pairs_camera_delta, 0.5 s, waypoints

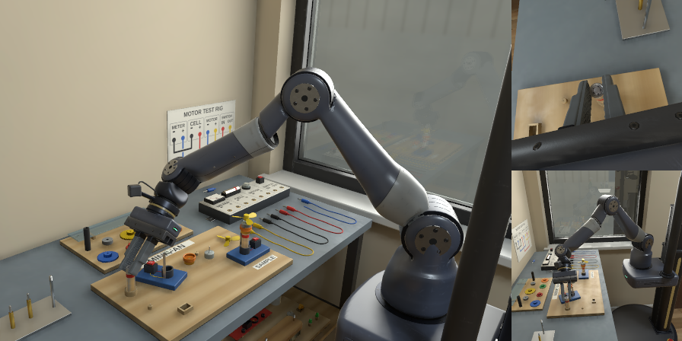R -260 200 910, -42 84 -35, -84 -22 49, 17. Base. Camera 586, 6 -94 -33

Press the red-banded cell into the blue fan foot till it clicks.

position x=+21 y=-51 z=-10 rotation rx=+0.1 ry=-2.3 rz=-0.9 grip=-17 | base forward=+0 left=+0 turn_left=+0.0
